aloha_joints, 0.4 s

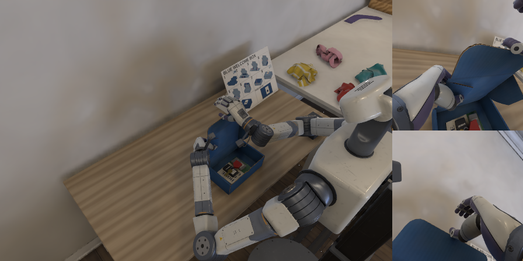R joints 48 15 -68 115 -43 -79 69, 584 25 344, 89 3 -45, 45 2 89, 41, tips 15 21 124, 21 77 125, 4 77 125, -12 77 121, -28 79 109. L joints 27 37 -33 106 60 -48 55, 561 75 172, -5 -81 -59, -100 0 8, 4, tips 13 -29 123, 20 -48 125, 5 -49 124, -11 -48 121, -27 -51 108. Torso joints 729. Base. Camera -41 718 1169, 52 -46 -72, -66 -75 1
[0.468, 0.643, -0.581, 1.845, 1.043, -0.846, 0.964, 0.05, 0.013, -0.029, 0.123, 0.020, -0.048, 0.125, 0.005, -0.049, 0.124, -0.011, -0.048, 0.121, -0.027, -0.051, 0.108, 0.830, 0.268, -1.195, 2.009, -0.745, -1.384, 1.211, 0.42, 0.015, 0.021, 0.124, 0.021, 0.077, 0.125, 0.004, 0.077, 0.125, -0.012, 0.077, 0.121, -0.028, 0.079, 0.109, 0.729, 0.000, 0.000, 0.000]

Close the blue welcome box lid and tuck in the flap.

[0.471, 0.639, -0.583, 1.834, 1.044, -0.845, 0.959, 0.00, 0.013, -0.057, 0.112, 0.019, -0.034, 0.118, 0.005, -0.042, 0.120, -0.011, -0.042, 0.118, -0.027, -0.052, 0.109, 0.775, 0.285, -1.256, 2.069, -0.816, -1.438, 1.224, 0.50, 0.015, 0.014, 0.124, 0.022, 0.076, 0.125, 0.004, 0.077, 0.125, -0.012, 0.077, 0.121, -0.027, 0.079, 0.109, 0.729, 0.000, 0.000, 0.000]
